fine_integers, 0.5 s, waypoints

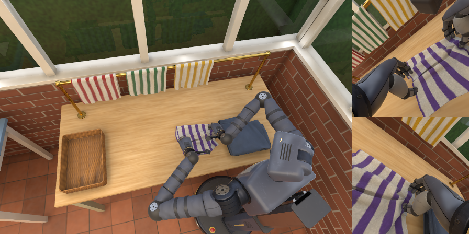R 461 -47 41, 15 1 -99, 91 -38 14, 40, tips 15 19 124, 21 74 125, 4 74 125, -13 75 122, -28 77 109. L 458 155 63, 19 -10 -98, -93 29 -21, 40, tips 15 -19 124, 21 -74 126, 4 -74 125, -13 -75 121, -28 -76 109. Base. Camera 99 494 1273, 41 -28 -87, -51 -86 3
46060,-4722,4071,25388,17048,2056,4000,1529,1930,12430,2103,7436,12539,392,7425,12546,-1255,7453,12165,-2787,7687,10925,45759,15489,6264,-17894,24496,-2868,4044,1462,-1884,12432,2064,-7418,12569,386,-7437,12500,-1265,-7475,12131,-2807,-7627,10907,0,0,0

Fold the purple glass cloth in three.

44631,-4132,7832,25207,17106,2140,4052,1523,1924,12459,2108,7452,12536,396,7443,12543,-1242,7430,12161,-2774,7708,10914,45749,15496,6261,-17894,24495,-2866,4030,1451,-1897,12432,2060,-7412,12571,450,-7434,12516,-1262,-7482,12128,-2799,-7634,10903,-2,0,1
